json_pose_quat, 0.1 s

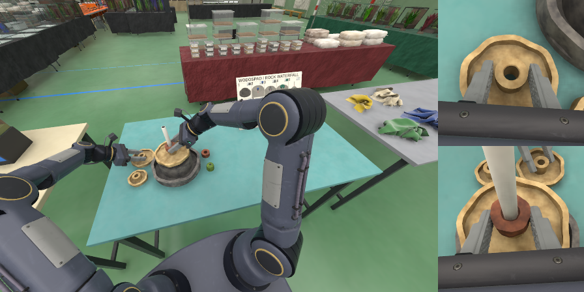R 515 2 150, 18 75 -64, 97 -23 0, 42. L 629 166 27, 19 -74 -64, -97 -25 0, 40. Base. Head -21 47. Camera 47 -29 606, 63 -25 -73, -37 -93 0
{"right": {"position": [0.515, 0.002, 0.150], "rotation": [0.262, -0.710, -0.561, -0.334], "gripper": 0.042}, "left": {"position": [0.629, 0.166, 0.027], "rotation": [0.260, 0.717, -0.554, 0.334], "gripper": 0.040}, "base": [0.000, 0.000, 0.000], "head": [-0.375, 0.820]}

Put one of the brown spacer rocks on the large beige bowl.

{"right": {"position": [0.514, 0.002, 0.148], "rotation": [0.263, -0.712, -0.561, -0.330], "gripper": 0.060}, "left": {"position": [0.629, 0.165, 0.027], "rotation": [0.259, 0.717, -0.555, 0.335], "gripper": 0.027}}
